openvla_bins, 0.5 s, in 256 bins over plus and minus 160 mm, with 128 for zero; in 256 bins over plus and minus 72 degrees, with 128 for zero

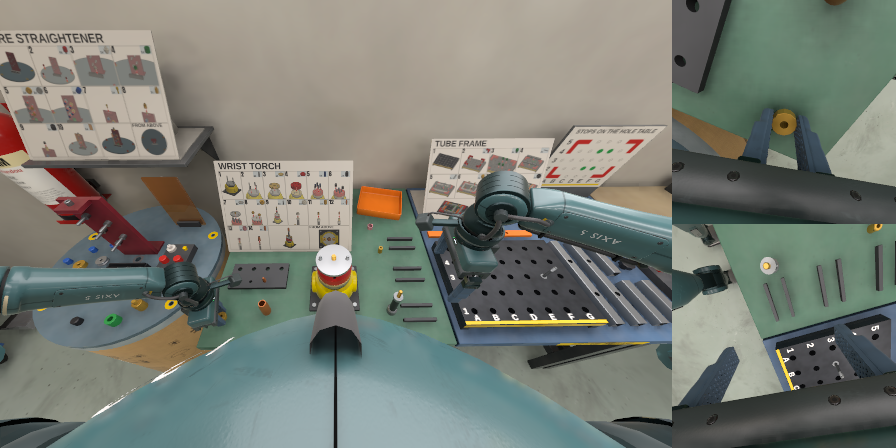R 236 101 476, 0 66 75, 6 -75 66, 104. L -316 253 614, 1 66 75, 28 72 -63, 24. Base. Head 0 49. Camera 645, 0 -66 -75

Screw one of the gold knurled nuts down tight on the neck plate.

128 128 128 128 128 128 242 154 103 110 128 110 109 0 128 128 128 128 128
